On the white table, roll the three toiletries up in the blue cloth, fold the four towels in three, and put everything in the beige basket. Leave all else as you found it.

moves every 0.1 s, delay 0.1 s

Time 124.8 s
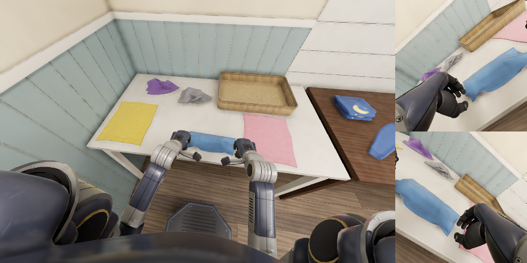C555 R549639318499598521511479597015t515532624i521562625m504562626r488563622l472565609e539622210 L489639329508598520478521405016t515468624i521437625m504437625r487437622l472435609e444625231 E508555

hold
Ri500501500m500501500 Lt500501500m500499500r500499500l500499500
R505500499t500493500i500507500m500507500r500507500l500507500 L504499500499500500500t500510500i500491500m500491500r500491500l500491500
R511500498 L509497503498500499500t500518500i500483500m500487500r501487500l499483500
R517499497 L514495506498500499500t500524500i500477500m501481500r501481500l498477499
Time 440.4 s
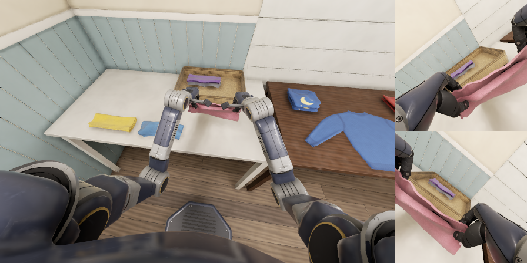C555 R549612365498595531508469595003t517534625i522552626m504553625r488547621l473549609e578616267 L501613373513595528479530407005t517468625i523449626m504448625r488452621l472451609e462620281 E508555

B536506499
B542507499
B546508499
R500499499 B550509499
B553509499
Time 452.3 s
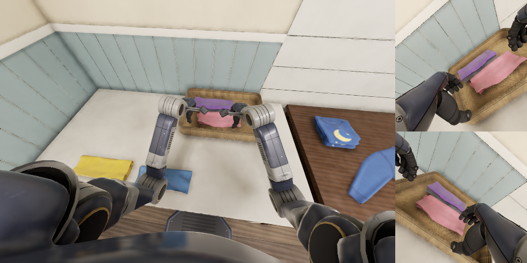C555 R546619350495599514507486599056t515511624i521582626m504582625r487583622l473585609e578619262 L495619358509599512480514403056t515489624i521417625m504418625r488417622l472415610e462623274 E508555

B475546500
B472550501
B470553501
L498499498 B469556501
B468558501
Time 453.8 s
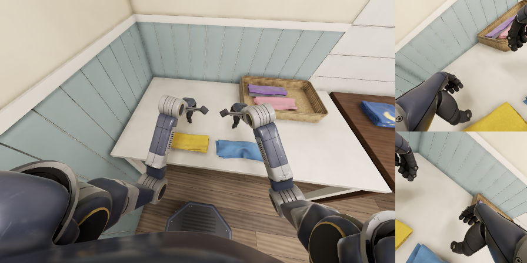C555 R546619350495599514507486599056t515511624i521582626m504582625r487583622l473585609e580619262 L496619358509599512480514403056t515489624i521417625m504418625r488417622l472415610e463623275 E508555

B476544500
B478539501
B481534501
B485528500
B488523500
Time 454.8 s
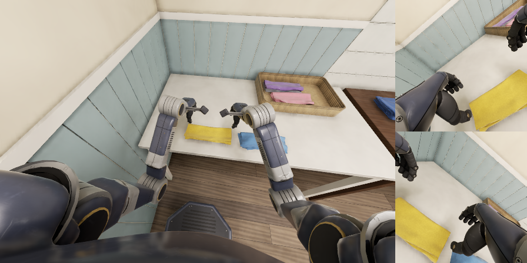C555 R546619350495599514507486599056t515511624i521582626m504582625r487583622l473585609e577619262 L496619358509599512480514403056t515489624i521417625m504418625r488417622l472415610e461623274 E508555

hold
hold
hold
hold
hold
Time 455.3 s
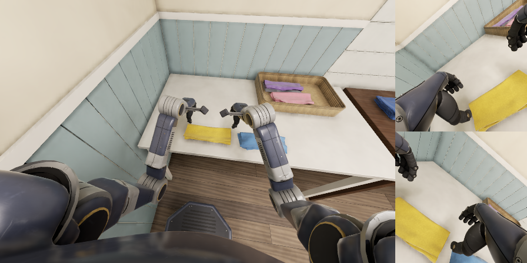C555 R546619350495599514507486599056t515511624i521582626m504582625r487583622l473585609e576619261 L495619358509599512480514403056t515489624i521417625m504418625r488417622l472415610e460623274 E508555

hold
R498505496t500497500i500503500m500503500r500503500l500503500 L499505496t500503500i500497500m500497500r500497500l500497500
R496510492 L497510492
R494515489m500503500 L496514490
R493518489 L496518489
R494520490 L497520490500501500500
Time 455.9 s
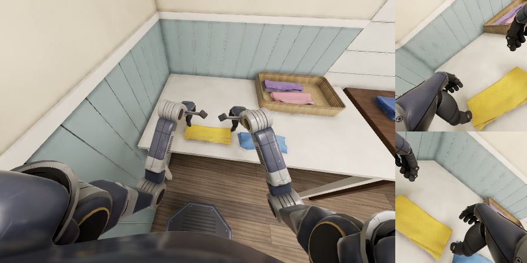C555 R544624347495599514507486599062t515508624i521585626m504585625r487585622l472588609e573622255 L494624355509599512480514403062t515491624i521415625m503415625r488414622l472412610e457625267 E508555

R495520491500501500500 L497520492
R495520493 L497521493
R495521494 L498521494
R496521494 L498521495
R497521495 L498520496
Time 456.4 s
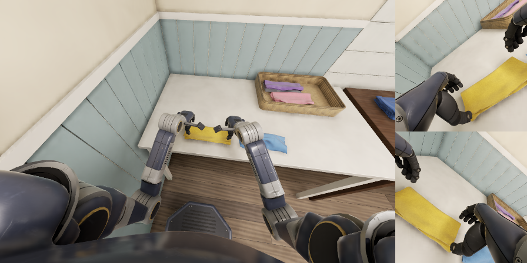C555 R542635343495599514508486599062t515508624i521585626m504585625r487585622l472588609e569625246 L493635352509599512479514403062t515492624i521415625m503415625r488414622l472412610e455627259 E508555

R498520497 L499520497
R499520498500501499500 L499521498500501499500
R500521500 L500521499
R499521501 L500520501
R500519501 L500519501
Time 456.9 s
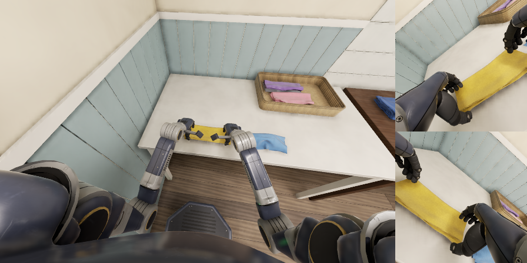C555 R541647342496599514509486599062t515508624i521585626m504585625r487585622l472588609e564627240 L493647351510599512478514403062t515492624i521414625m503415625r488414622l472412610e453628253 E508555

R500517501 L500517501
R501513500 L500513500
R500508499 L500509500
R500504499 L500504499
hold
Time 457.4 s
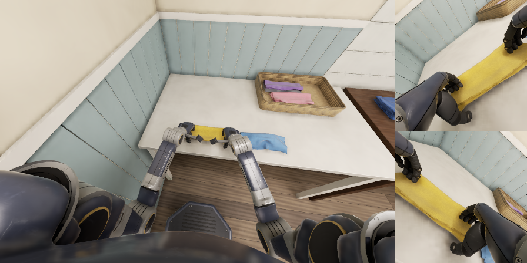C555 R541655343496599514509486599062t515508624i521585626m504585625r487585622l472588609e563627237 L493656352510599512478514403062t515492624i521415625m503415625r488414622l472412610e452628251 E508555

Lm501499500
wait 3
Rm501500501 L500500499
R500500500 L500501499
hold
hold
Lm500500501
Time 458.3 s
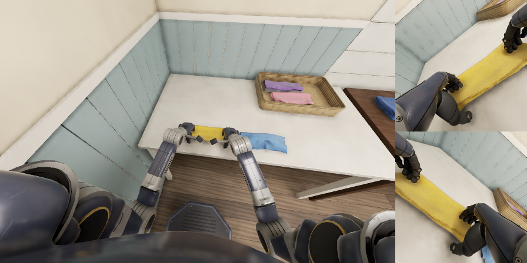C555 R541656344496599514509486599062t514508624i521585626m505585626r487585622l472588609e563627237 L493656352510599512478514403063t515492624i521414625m504415625r488414622l472412610e452628251 E508555

Rm500501500 Li500501500
R500501499 L500501500
R500502499 L500502500500500501500i501501500
R500502499m499501500 L500502500
R499503499500499500500 L500503500m500499500
Rt501500500 Lt500499501
hold
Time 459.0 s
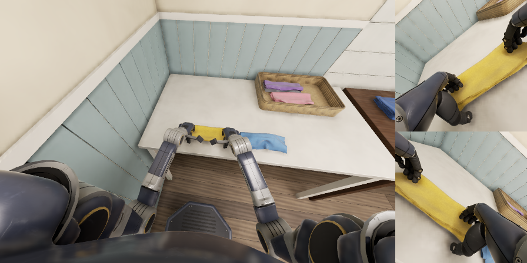C555 R541656344496599515508486599062t514508624i521585626m504586625r487585622l472588609e563627237 L493656352509599512478514404063t515492624i521415625m504415626r488414622l472412610e452628251 E508555

R500503500
hold
Li499501501
Rt501505500i500496500m500495500r500495500l500496500 L500504499t500496500i499506500m500505500r500505500l500504500
R500503499501500500500 L500504499501500499500i500505500
R500503499502500500500i500496500m500495500r500495500l500497500 L500504499502500499500m500505500r500505500
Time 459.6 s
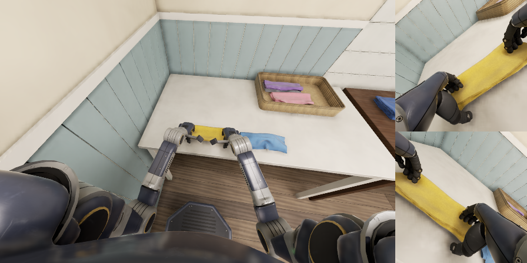C555 R541656344496599515508486599060t515509624i521584626m504584625r487583622l473585610e563627238 L493656352510599512478514403060t515492625i521418626m504417626r488417622l473415610e452628252 E508555

R500503499503501500500t500505500i500495500m500495500r500495500l500497500 L499504499503500500500i500505500m500505500r500505500l500503499
R500503499503501500500t500505500i500495500m500495500r500495500l500496500 L499504499503500500500i500505500m500505500r500505500
R500503499502500500500i500495500m500495500r500495500 L500504499503500499500t500501500i500505500m500505500r500505500l500504500
R500503500502500499500t501506500i500495500m500495500r500495500l500497500 Li500505500m500505500r500505500l500506500
R500503501503500499500i500494500m500495500r500495500l500497500 L500505500502500499500i500506500m500506500r500505500l500506500
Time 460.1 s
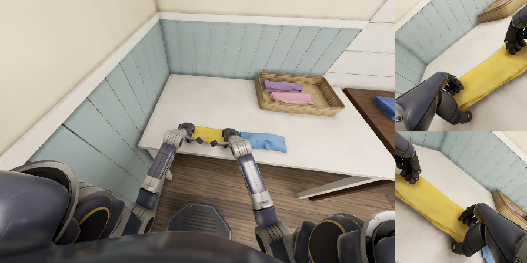C555 R541656344496598518508482598051t514511624i521577626m504577625r488576622l472580610e561628235 L493655352511598516478518404053t515492625i521424626m504424626r488424622l473420609e451628250 E508555

R500503500503500500500i500494500m500495500r500495500l500497500 L499505499503500499500i500506500m500506500r500505500l500505500
R500503499503501500500t500506500i500494500m500495500r500495500l500497500 L499505499503500500500i500506500m500506500r500505500l500505500
R500503500503501500500i500494500m500495500r500495500l500497500 L499505499503500500500i500506500m500506500r500505500l500505500
R500503500503500499500t500506501i500494500m500495500r500495500l500496500 L499505499503500499500i500506500m500506500r500505500l500505500
R500503500503500499500i500493500m500495500r500495500 L499505499503500499500i500506500m500506500r500505500l500505500
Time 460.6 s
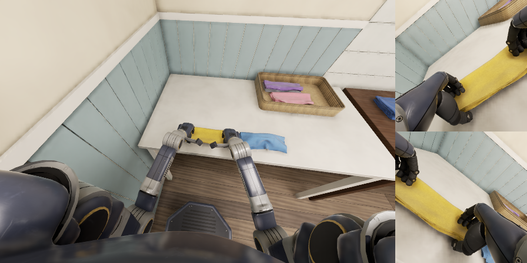C555 R541655344496597523509477597038t515516624i521568626m504570625r488568622l472575610e559628233 L493655352512597520478523405045t515493624i521433626m504433626r488432622l473429609e451628248 E508555

R500503500502500500500t500506500i500493500m500494500r500495500l500496500 Li500506500m500506500r500505500l500505500
R501504500502500500500t500507500i500493500m500494500r500495500l500496500 L499506499503500500500i500506500m500506500r500505500l500505500
R501504501503500500500t500508499i500493499m500494499r500495500l500495500 L499505499503500499500i500506500m500507499r500505500l500505500
R500503500t500507499i500492499m500494499r500495500l500495500 Li500507500m500507499r500505500l500505500
Rt500507499i500493499m500494499r500495500l500494500 Li500507499m500506499r500505500l500505500
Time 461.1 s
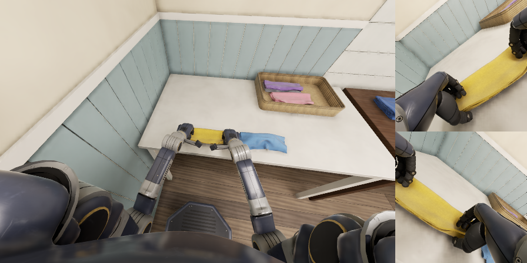C555 R541655344496596527508473596023t515522624i521559626m504563626r487560622l472568610e557628230 L493655352513596524478526406036t515493624i521442626m504442626r488440622l473437609e450628245 E508555

R501503500t500505500i500494500m500494500r500494500l500494500 L499505500501499500500i500507499m500506500r500505500l500505500
R501503500t500505500i500493499m500494499r500494500l500494500 L499504499i500506499m500506500r500505500l500505500
R501504500t499506500i500493499m500494499r500494499l500494500 Li500505499m500506499r500506500l500505500
R501504500500501499500t499502500i500492498m501493499r500493499l500494500 Li500504499m500507499r500506500l500505500
Rr500494499l501494500 Lt500487500i500501500m500503499r500506500l500507500
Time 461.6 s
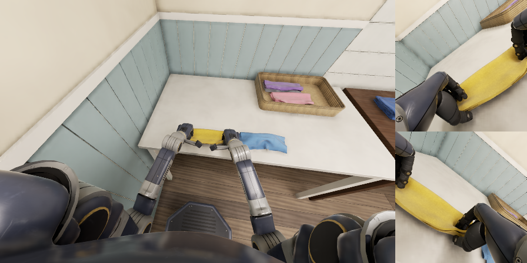C555 R541655344497596528508472596015t516525625i522552626m504558626r487552622l472558610e557628229 L493655352513596525479527406027t515493625i521452625m504449626r488449622l472446609e450628245 E508555

Rt500509498m500497498l501491499 Lt500482499i499503499m500503498
Rt500514498i499494498m500496498 Lt500479498i499505498m500504498
Rt500517496i499493497 L500503500501500500500t500484498i499506498m500507498
Rt500515497m500495498
Ri499492497 L499502499t500490498
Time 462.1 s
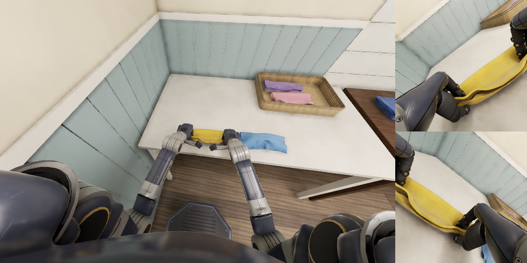C555 R541655344497596528509472596010t516529624i522551626m504557626r487549622l473549609e557628229 L493655352513596525479528406009t516477624i520455624m504451626r488453622l473451609e450628244 E508555

Lt500488498
Rt500511497i498491497
Rm501495498
hold
Rt501512497
hold
R501503499t501514496i499490496 L499501500t500486497i500504498
R501496500500500500500t501516496i499489496m500495499 L499494500t500484497i500505498m501506497
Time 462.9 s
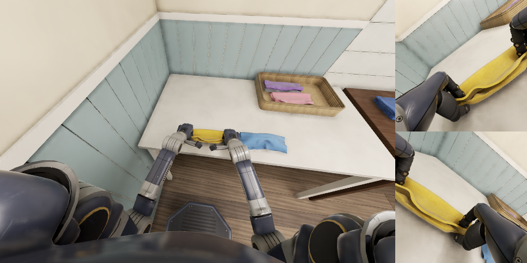C555 R541655344497596528509472596008t515530624i521551626m504555625r487549622l473549609e557628229 L493655352513596526479528406008t516477624i520456623m503452626r488453622l473451609e450628244 E508555

R501488501m500495498 L499486502501500500500
R501479503501499500500t501516495 L500478504
R501473506t501516495i498489495m500496498 L501473506501500500500t500485496
R503472509501500500500 L502473509501500500500
R504474511501500500500 L503474512501500500500
